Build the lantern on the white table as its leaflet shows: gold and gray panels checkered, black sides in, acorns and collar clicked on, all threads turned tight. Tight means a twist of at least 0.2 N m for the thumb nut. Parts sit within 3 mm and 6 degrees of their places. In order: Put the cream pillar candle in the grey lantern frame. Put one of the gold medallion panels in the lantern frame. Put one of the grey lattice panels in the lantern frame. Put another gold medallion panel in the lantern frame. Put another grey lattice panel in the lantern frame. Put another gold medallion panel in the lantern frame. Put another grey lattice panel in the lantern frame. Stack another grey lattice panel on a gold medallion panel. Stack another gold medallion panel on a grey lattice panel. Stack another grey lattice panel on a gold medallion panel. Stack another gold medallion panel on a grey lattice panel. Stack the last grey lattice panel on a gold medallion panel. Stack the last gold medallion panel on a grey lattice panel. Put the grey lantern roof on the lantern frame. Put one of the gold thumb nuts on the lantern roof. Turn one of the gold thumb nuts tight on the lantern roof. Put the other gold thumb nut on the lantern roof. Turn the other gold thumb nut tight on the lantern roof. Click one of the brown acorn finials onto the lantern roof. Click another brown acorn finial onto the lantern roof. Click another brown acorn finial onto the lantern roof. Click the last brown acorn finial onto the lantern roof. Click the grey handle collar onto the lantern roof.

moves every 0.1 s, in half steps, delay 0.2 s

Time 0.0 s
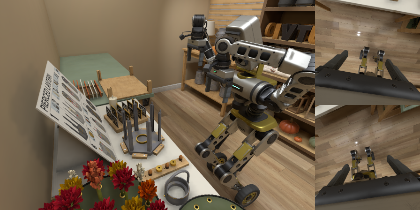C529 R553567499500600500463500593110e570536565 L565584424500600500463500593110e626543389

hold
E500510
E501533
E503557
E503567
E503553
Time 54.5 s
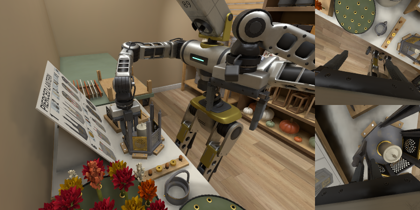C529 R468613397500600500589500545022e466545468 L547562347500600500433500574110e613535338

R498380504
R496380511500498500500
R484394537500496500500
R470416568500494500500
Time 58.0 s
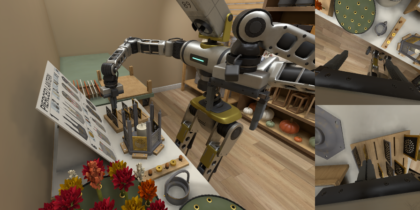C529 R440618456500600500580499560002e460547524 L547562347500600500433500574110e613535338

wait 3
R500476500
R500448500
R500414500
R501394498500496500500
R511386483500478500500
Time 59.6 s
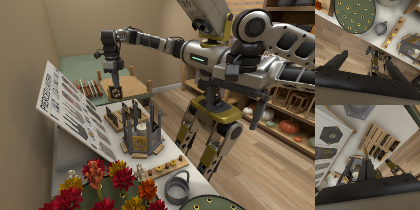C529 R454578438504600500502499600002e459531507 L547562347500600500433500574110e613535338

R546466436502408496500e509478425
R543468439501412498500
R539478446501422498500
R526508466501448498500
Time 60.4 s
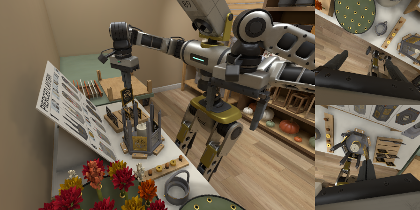C529 R469573418504600507416500555002e462529486 L547562347500600500433500574110e613535338

hold
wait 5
R499500497
hold
R499504497
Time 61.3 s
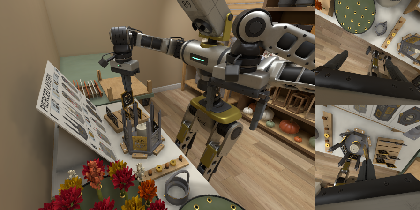C529 R469575418504600507416500555002e461531486 L547562347500600500433500574110e613535338

R501508498
R499510497
R497510496
R498510499499500502500
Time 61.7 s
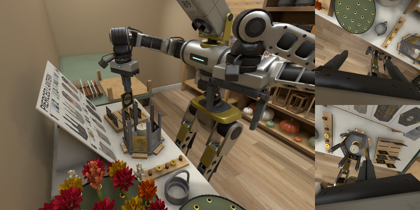C529 R469576418504600507416500555002e461531485 L547562347500600500433500574110e613535338

R500510500496500503500
R501510503494500503500
R501510503494500503500
R501508503495500504500
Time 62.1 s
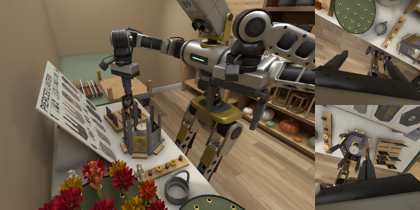C529 R469578418504600506416500555002e461532486 L547562347500600500433500574110e613535338

R502506501496500503500
hold
hold
hold
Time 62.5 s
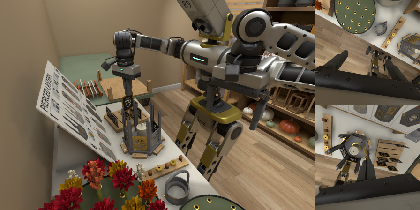C529 R469580418501600503416500554002e460533488 L547562347500600500433500574110e613535338

R502526501496500503500
R501554503495500504500
R499576502496500503500
R500588500
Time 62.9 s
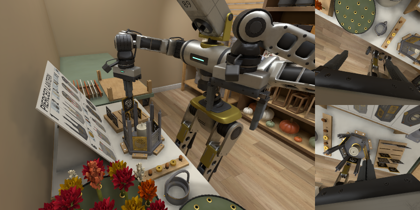C529 R469583419500600501416500554002e460534489 L547562347500600500433500574110e613535338

R500594500
R500592500e497540496
R500582500e499530497
R500566500e499528497
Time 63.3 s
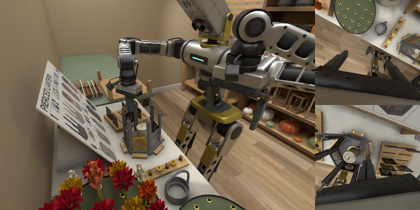C529 R469602419500600500416500555002e459543490 L547562347500600500433500574110e613535338

R500542500
R500520500
hold
hold
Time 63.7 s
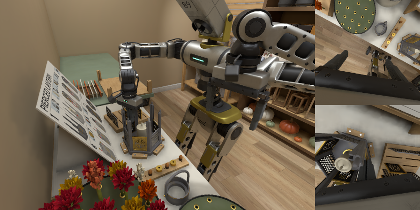C529 R469615419500600500416500555002e458549489 L547562347500600500433500574110e613535338

hold
R500500500500500500520
R500496500
R500470500
R500438500
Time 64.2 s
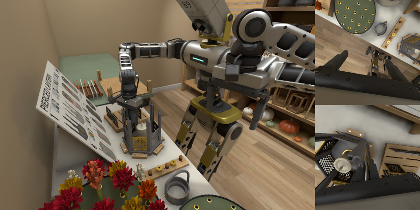C529 R469615419500600500416500555022e459549489 L547562347500600500433500574110e613535338

R500402500
R500378500500502500500
R499368506500508500500
R495374518501520498500
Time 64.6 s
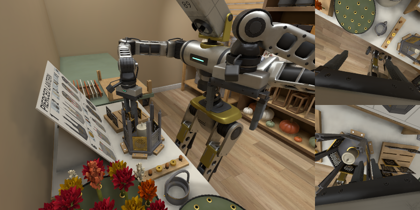C529 R469599419499600500416500555022e459544490 L547562347500600500433500574110e613535338

R486400547501552498500
R478436573500582500500e503460570
R473476586500598500500e503476586
R471508589500602500500
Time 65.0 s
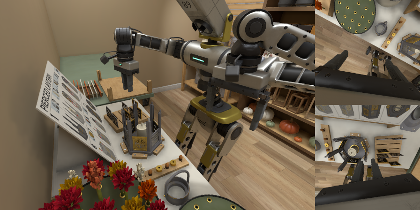C529 R467575426500600500434500575022e460532495 L547562347500600500433500574110e613535338

R473540590501604498500
R474564588501604498500
R473586586501600498500
R475598582502594501500
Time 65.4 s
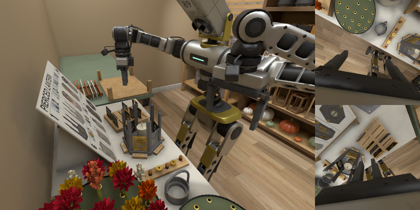C529 R461579445500600500504500600022e460530514 L547562347500600500433500574110e613535338

R476602576502588501500
R479598566500580500500e522534560
R487586545500554500500
R494568524500528500500
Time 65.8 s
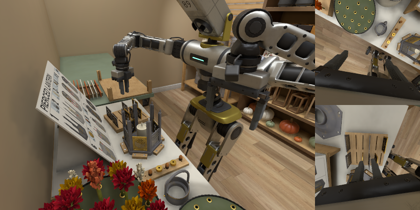C529 R455600462500600500567500574022e463540531 L547562347500600500433500574110e613535338

R497542510500512500500
R498518504
R500504500
hold
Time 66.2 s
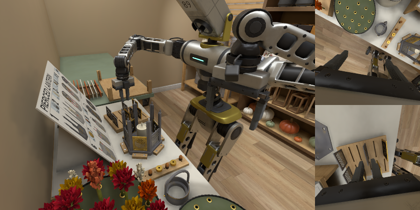C529 R454612467500600500581500559022e465545537 L547562347500600500433500574110e613535338

hold
R500500500
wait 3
R500516500500498500500
R500530500
R500530500
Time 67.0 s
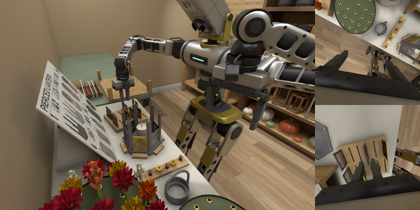C529 R454612467500600500580500559022e465545537 L547562347500600500433500574110e613535338

R500520500
R500510500
R500504500
R500500500
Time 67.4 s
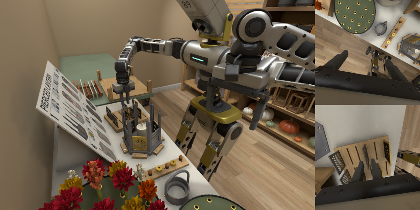C529 R454618467500600500580500560022e465547536 L547562347500600500433500574110e613535338

R500500500500500500478
hold
hold
R500502500
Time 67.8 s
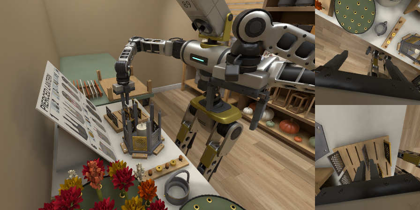C529 R454618467500600500580500560002e465548536 L547562347500600500433500574110e613535338

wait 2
R500474500
R500442500
R501406498
R505384496500498500500e505456503
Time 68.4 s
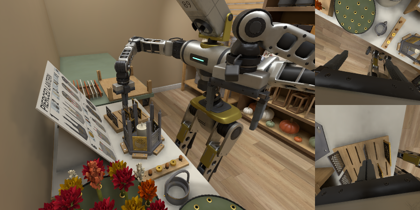C529 R454617467500600500580500560002e465547536 L547562347500600500433500574110e613535338

R516378479500486500500
R530384457499474497500
R540394440499466497500
R547400432497462496500
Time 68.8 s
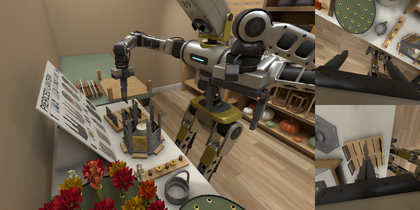C529 R455594465500600499577501563002e466539536 L547562347500600500433500574110e613535338

R553408424497456496500e487446424
R559418418497452496500
R566440409497446496500
R570466402497442494500
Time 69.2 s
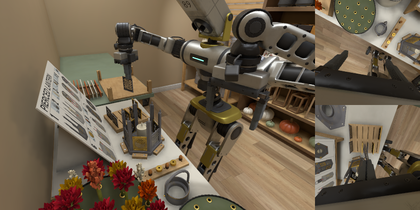C529 R465572451502600498557500582002e463528523 L547562347500600499433500574110e613535338

R567502407498444495500
R558532420498452495500
R537552450497472496500e497520448
R515558481498490499500e496518482
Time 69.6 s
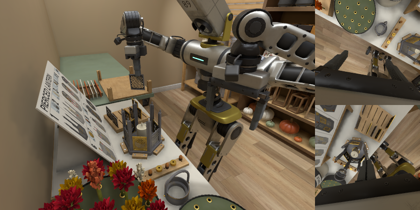C529 R480564431506600500519499598002e462523501 L547562347500600500433500574110e613535338

R502542496e496516500
R500520500
R499506502500500500500
hold
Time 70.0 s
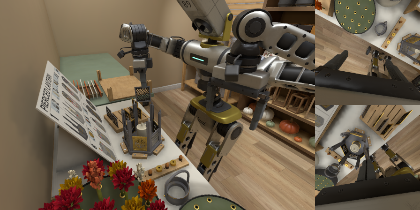C529 R485574424508600500505500600002e461527493 L547562347500600500433500574110e613535338

hold
hold
hold
hold
hold
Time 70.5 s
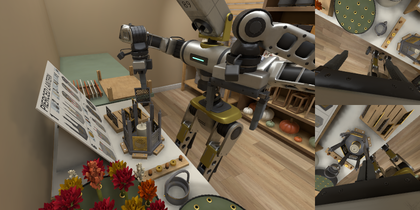C529 R485575425508600500505500600002e461528494 L547562347500600500433500574110e613535338

R498502499
R498506499
R498510499
R496510500
R496510500499500502500
R500510500
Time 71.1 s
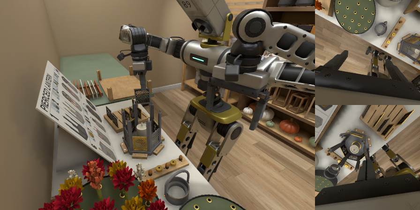C529 R485577424508600500505500600002e461528494 L547562347500600500433500574110e613535338

R503510499500500504500
R504508500501500507500
R504508500501500507500
hold
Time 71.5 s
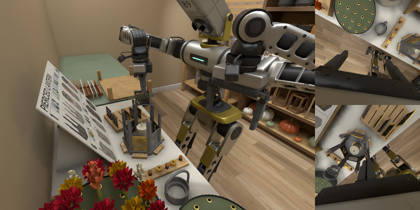C529 R485579424505600500505500600002e461529493 L547562347500600500433500574110e613535338

hold
hold
R503526499500500504500
R504554500501500507500
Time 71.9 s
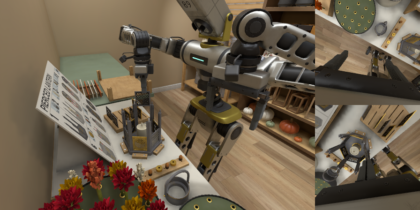C529 R485580424503600500505500600002e461529493 L547562347500600500433500574110e613535338

R503576499
R500588500
R500594500
R500592500e496540491
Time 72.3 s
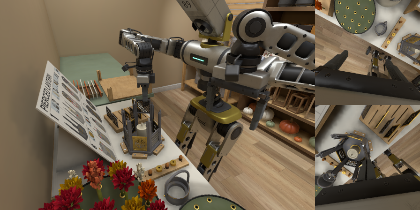C529 R486592424500600500505500600002e460533492 L547562347500600500433500574110e613535338

R500580500
R500566500
R500542500
R500520500
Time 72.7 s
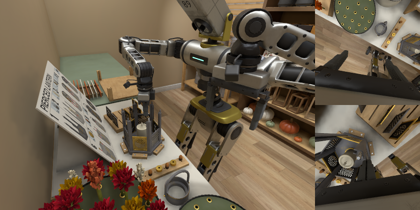C529 R486611424500600500505500600002e459542490 L547562347500600500433500574110e613535338

R500506500
hold
R500500500
hold
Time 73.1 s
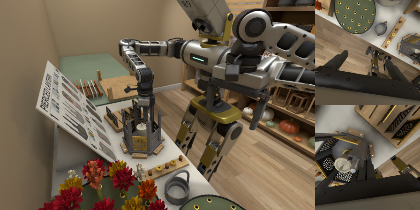C529 R486615424500600500505500600002e459545490 L547562347500600500433500574110e613535338

R500500500500500500520
hold
R500494500
R500472500
R500446500
R500416500
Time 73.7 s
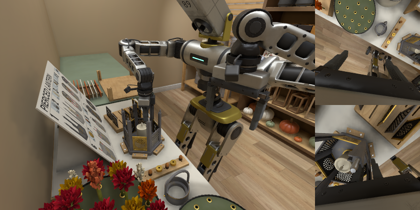C529 R486615424500600500505500600022e459545490 L547562347500600500433500574110e613535338

R500392500
R499380502500502500500
R492382510500508500500e511438517
R473408537500532500500
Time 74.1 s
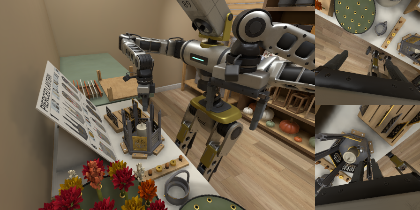C529 R486598424500600500505500600022e459537491 L547562347500600500433500574110e613535338

R453442565501556498500
R440500579501566498500
R440548579500568500500
R447584571502560501500
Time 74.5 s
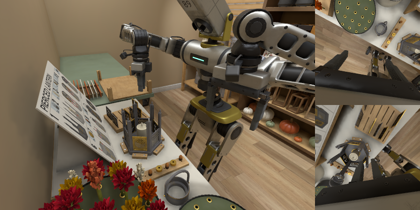C529 R480578432500600499528501596022e460527501 L547562347500600500433500574110e613535338

R456596560502552501500
R463600550500544500500e505538549
R469594544500536500500e506534542
R479578530500524500500
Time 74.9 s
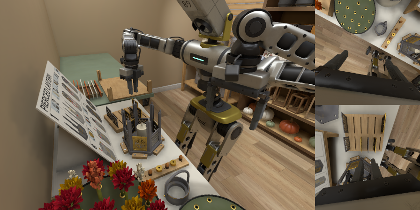C529 R469593447500600500567500574022e460535518 L547562347500600500433500574110e613535338

R490562515500512500500
R495538504
R497518501
R500504500
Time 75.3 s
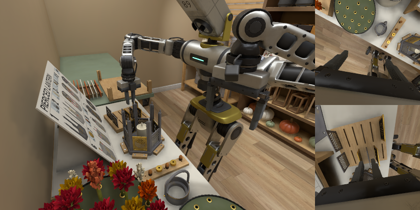C529 R464611454500600500580500560022e461543525 L547562347500600500433500574110e613535338

hold
hold
hold
hold
hold
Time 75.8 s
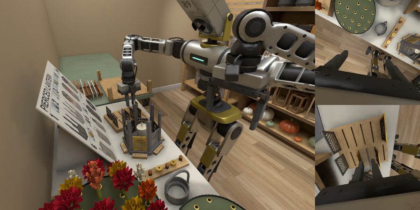C529 R464612454500600500580500560022e461543524 L547562347500600500433500574110e613535338

hold
R500516500
R501530498500502500500
R501530498
R502522501
hold
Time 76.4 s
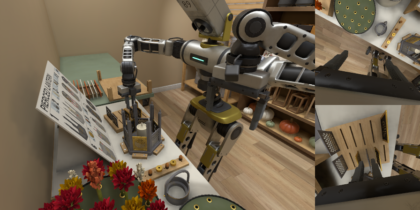C529 R464616453500600500580500560022e460545524 L547562347500600500433500574110e613535338

R500504500500500500478
hold
R500502500
hold
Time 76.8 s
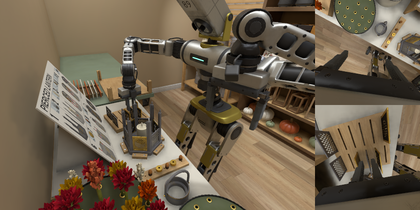C529 R464618453500600500580500559002e460546523 L547562347500600500433500574110e613535338

hold
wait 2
R500474500
R500442500
R500406500
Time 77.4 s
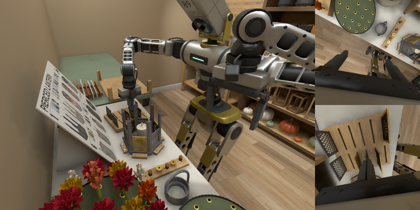C529 R464617454500600500580500559002e460545524 L547562347500600500433500574110e613535338

R502384496
R514376483500502500500e504442489
R529378468501504498500e501438469
R539382458499506497500e502440455
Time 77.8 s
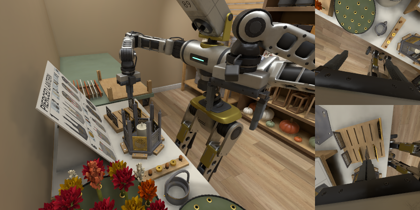C529 R464597453500600499581500559002e461539525 L547562347500600500433500574110e613535338

R544388449496506498500e504442447
R551394441496508498500e507440438
R559406434496510498500
R570440422495510497500
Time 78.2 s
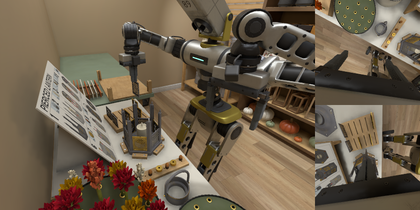C529 R473572443501600498583500556002e462526517 L547562347500600500433500574110e613535338

R578480413495512497500
R577522414495512497500
R567550425495510497500e508500422
R541564454496506498500e502512451
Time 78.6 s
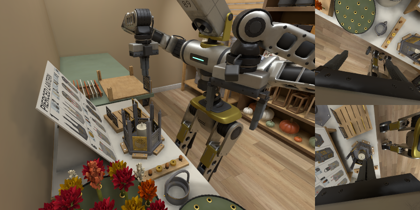C529 R489562427502600495587500548002e464516500 L547562347500600499433500574110e613535338

R518562480e494518481
R503542495
R498522499498500499500
hold
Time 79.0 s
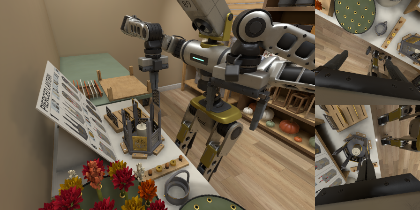C529 R497575418503600493589500545002e465518487 L547562347500600500433500574110e613535338

R499502502
hold
hold
hold
hold
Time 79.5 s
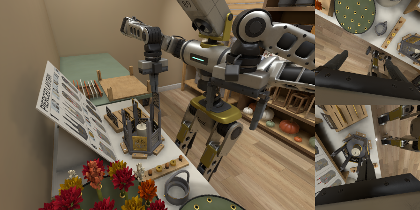C529 R496576418504600493589500545002e465519488 L547562347500600500433500574110e613535338

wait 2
R499500502
R499502502
R499506502
R499510502
R498510504
R499510502502500501500
